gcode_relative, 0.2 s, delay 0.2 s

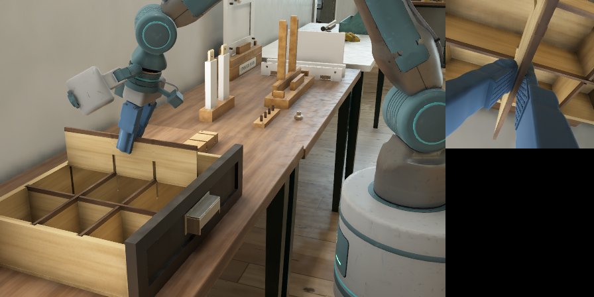R 616 86 962, 30 -7 -95, 24 97 0, 5. Base. Camera 278 1040 1328, 14 -93 -35, -99 -15 0

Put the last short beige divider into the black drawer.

G91 G1 X-0.5 Y-0.3 Z-23.5 A0.0 B0.0 C0.0 S0.0
